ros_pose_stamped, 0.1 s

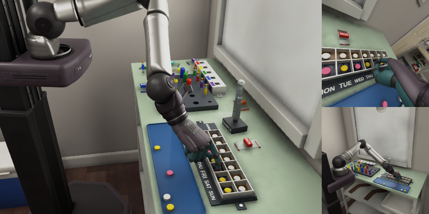R 543 -252 26, 0 0 -100, 85 -52 0, 0, tips 32 78 95, 29 110 121, 5 40 64, -10 38 59, -22 37 54. Base. Camera 494 -868 571, -7 86 -51, 100 8 -1
pose: {position: {x: 0.5429, y: -0.2517, z: 0.0257}, orientation: {x: 0.873, y: 0.489, z: 0.000, w: 0.001}}
gripper: {position: 0.0000}
thumb: {thumb_x: 0.0325, thumb_y: 0.0779, thumb_z: 0.0947}
index: {index_x: 0.0289, index_y: 0.1098, index_z: 0.1212}
middle: {middle_x: 0.0055, middle_y: 0.0403, middle_z: 0.0641}
ring: {ring_x: -0.0096, ring_y: 0.0376, ring_z: 0.0586}
little: {little_x: -0.0218, little_y: 0.0373, little_z: 0.0542}
base: {forward: 0.0000, left: 0.0000, turn_left: 0.000}

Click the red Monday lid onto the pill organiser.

pose: {position: {x: 0.5429, y: -0.2516, z: 0.0316}, orientation: {x: 0.873, y: 0.488, z: 0.000, w: 0.000}}
thumb: {thumb_x: 0.0324, thumb_y: 0.0780, thumb_z: 0.0948}
index: {index_x: 0.0292, index_y: 0.1093, index_z: 0.1213}
middle: {middle_x: 0.0055, middle_y: 0.0399, middle_z: 0.0645}
ring: {ring_x: -0.0096, ring_y: 0.0377, ring_z: 0.0591}
little: {little_x: -0.0216, little_y: 0.0373, little_z: 0.0542}
